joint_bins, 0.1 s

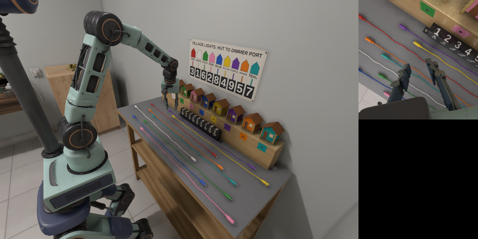R joints -6 22 10 102 6 45 -40, 536 170 123, 16 19 -97, 77 -63 0, 43. Torso joints 281. Base. Camera 51 -600 598, 49 69 -53, 82 -57 2

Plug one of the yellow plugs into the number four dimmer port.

131 134 132 122 128 130 114 46 128 128 128 128
